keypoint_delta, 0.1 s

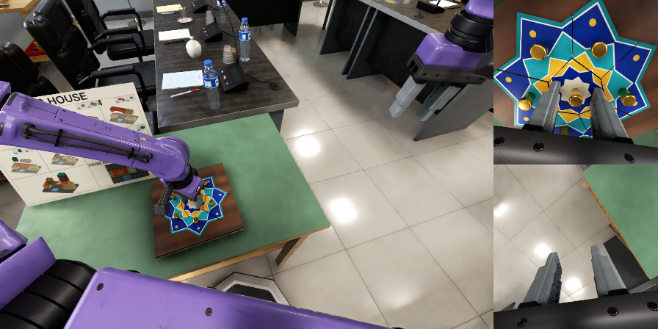R 318 243 307, 0 100 0, -98 0 17, 40. L -165 534 256, 0 100 0, -91 0 41, 40. Base. Camera 574, 0 81 59, 100 0 0

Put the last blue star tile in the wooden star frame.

R500500500 L499480500 B500500500
